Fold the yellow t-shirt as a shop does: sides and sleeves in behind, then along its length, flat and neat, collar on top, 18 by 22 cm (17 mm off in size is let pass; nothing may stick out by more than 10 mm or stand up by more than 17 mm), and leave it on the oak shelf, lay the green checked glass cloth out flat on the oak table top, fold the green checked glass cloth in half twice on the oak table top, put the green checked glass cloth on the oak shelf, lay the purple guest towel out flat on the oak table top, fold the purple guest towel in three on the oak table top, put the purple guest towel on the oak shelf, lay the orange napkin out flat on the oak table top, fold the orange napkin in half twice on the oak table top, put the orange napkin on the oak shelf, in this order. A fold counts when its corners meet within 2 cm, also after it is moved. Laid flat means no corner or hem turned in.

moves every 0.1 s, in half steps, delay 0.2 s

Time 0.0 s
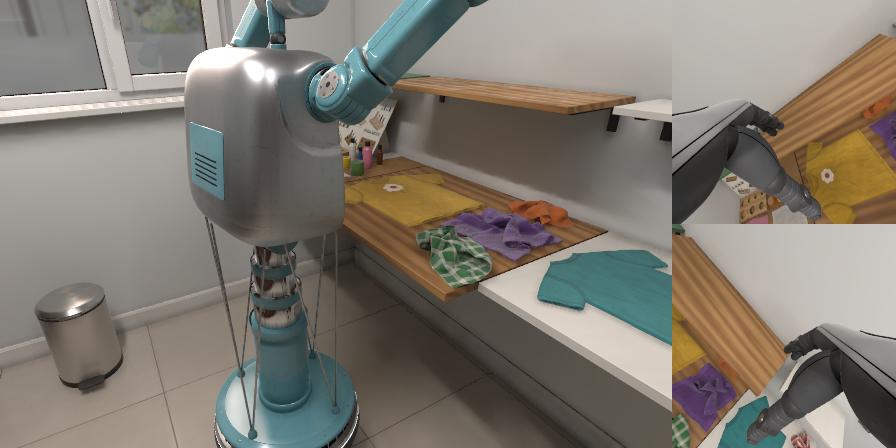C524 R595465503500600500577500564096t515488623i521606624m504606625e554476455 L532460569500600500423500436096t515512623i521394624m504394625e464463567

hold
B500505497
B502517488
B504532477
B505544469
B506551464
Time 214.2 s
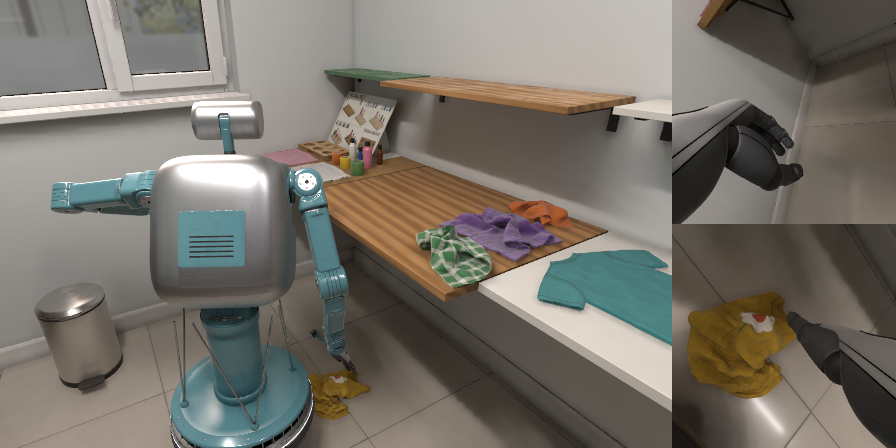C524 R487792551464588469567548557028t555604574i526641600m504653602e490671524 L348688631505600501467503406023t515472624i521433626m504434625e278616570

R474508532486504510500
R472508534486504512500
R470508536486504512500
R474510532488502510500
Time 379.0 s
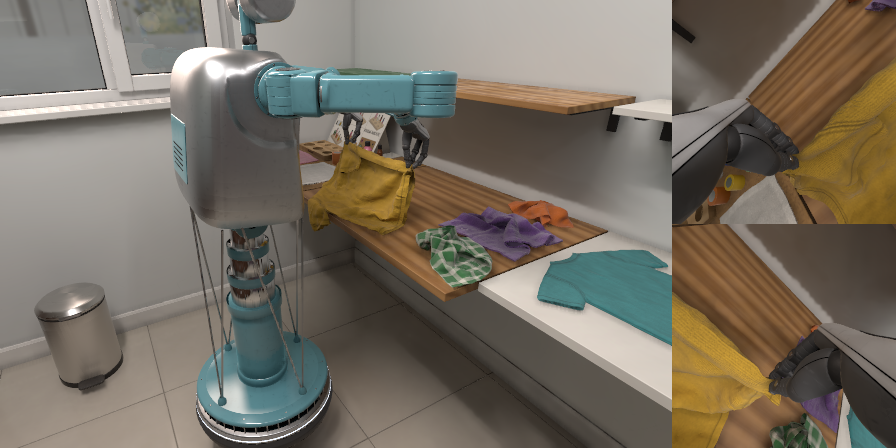C524 R551589552487599492586516549000t515539625i522549625m504550625e545529471 L508589628486599493412484456000t515460625i522448626m506449626e435533665

R542538524508500491500e502514517 L542536524503500490500
R544536525506500490500 L544538525506500490500
R544538525505500491500 L544538525506500490500
R544536525505500491500 L542536524504500489500
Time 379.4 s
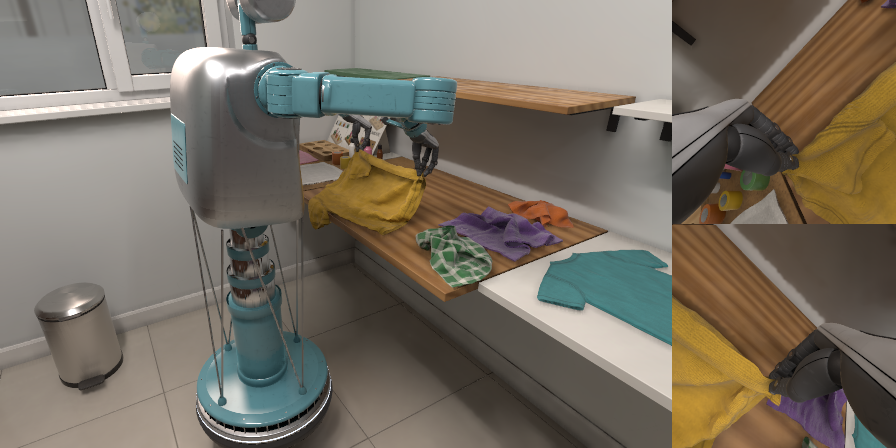C524 R561597557493600496587508550000t515539625i522549625m504550625e546533474 L518597633492600496411492455000t515460625i522448626m506449626e438537664

R542538524506500490500 L541536525504500489500e517516491
R542536524506500490500 L544536525506500490500
R544536525506500490500 L544536525505500491500
R544536525506500490500 L542538524505500491500
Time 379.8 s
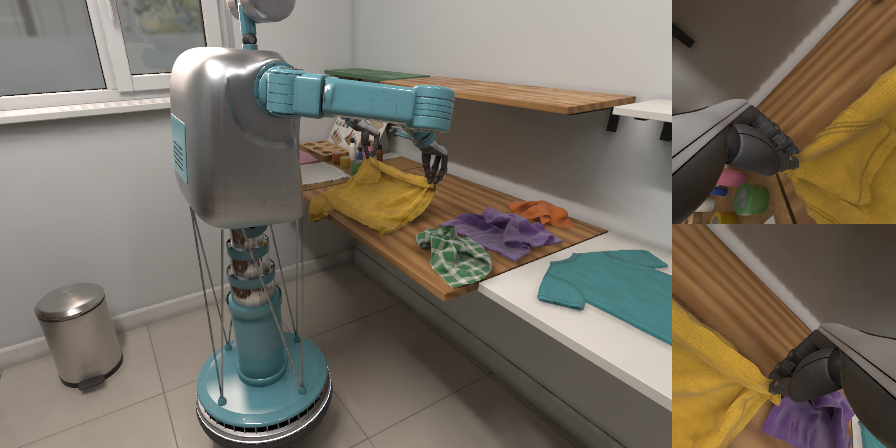C524 R570605563500600500587500550000t515539625i522549625m504550625e546538479 L527605638500600500411500455000t515460625i522448626m506449626e442542662

R544536525506500490500 L543536526504498489500
R544534525505500491500e497520530 L543534526504500489500
R545532526505500491500e496518535 L545530526505500491500
R547530527506500490500e494520535 L547530527505500491500
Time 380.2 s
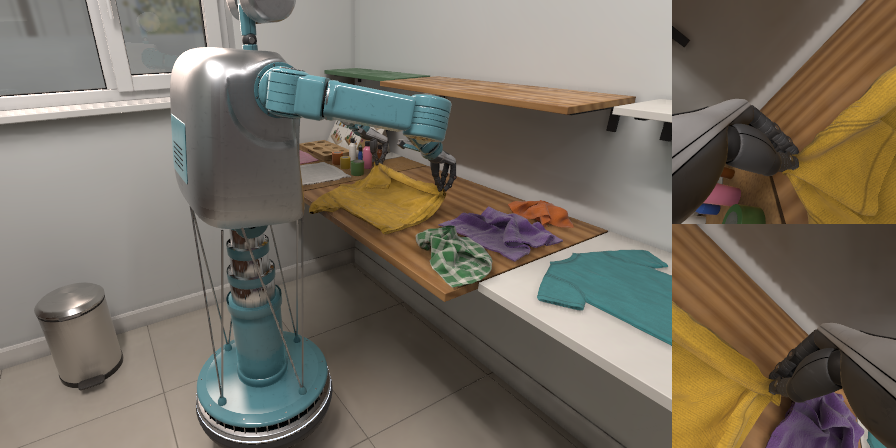C524 R580613568507600503587493550000t515539625i522549625m504550625e546544485 L537613644506600503411507455000t515460625i522448626m506449626e446547658

R547530527506500490500 L547530527505500491500
R547528527505500491500 L546528528506500490500
R547528527507500492500 L547528527504500489500
R547528527505500491500 L547530527503500490500
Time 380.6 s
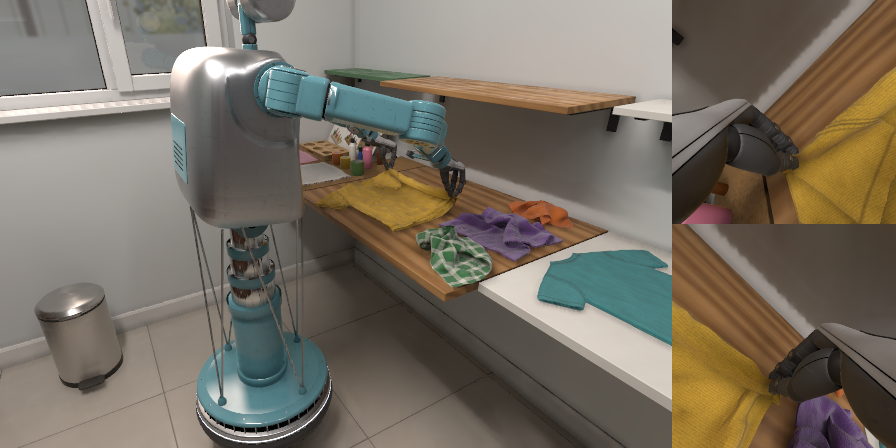C524 R590619574513599507586485549000t515539625i522549625m504550625e544548493 L547620649512599506412514456000t515460625i522448626m506449626e452551653

R542526524505500491500 L542526524505500491500
R537522521505500491500 L536522522504498493500
R524516514 L525514517503500495500
R514508508502500497500 L514510508502500497500
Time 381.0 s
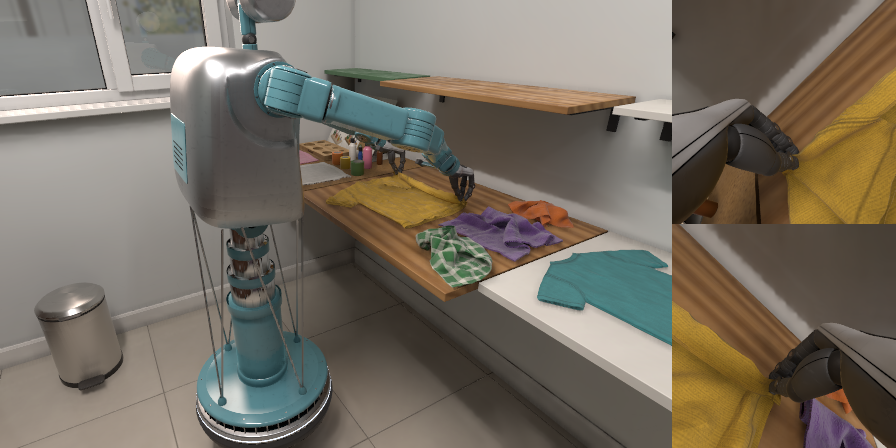C524 R600625580518598510585479549000t515539625i522549625m504550625e541554503 L557626655519598509413521456000t515460625i522448626m506449626e459556646

R507504504 L505504503
hold
hold
hold
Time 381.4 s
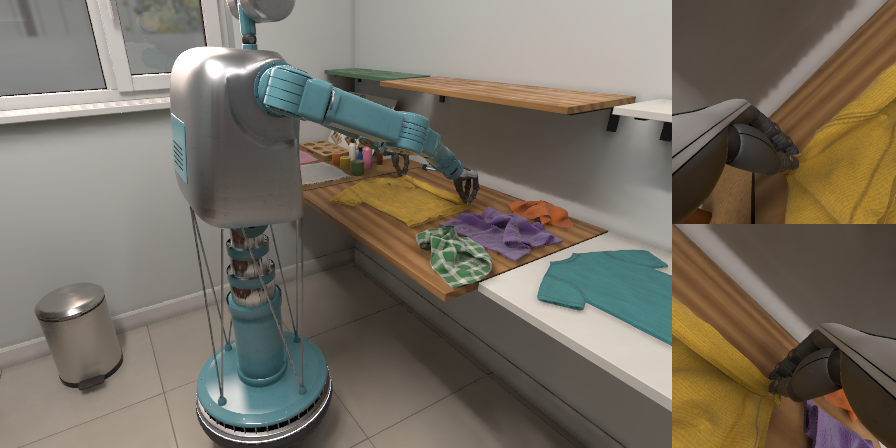C524 R604628582521597512584476548000t515539625i522549625m504550625e539556508 L561628657521597511413524456000t515460625i522448626m506449626e462558641

hold
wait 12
R498498499 L500498500
R497496498499500502500 L497498498
R493494496498500503500 L493494496498500503500
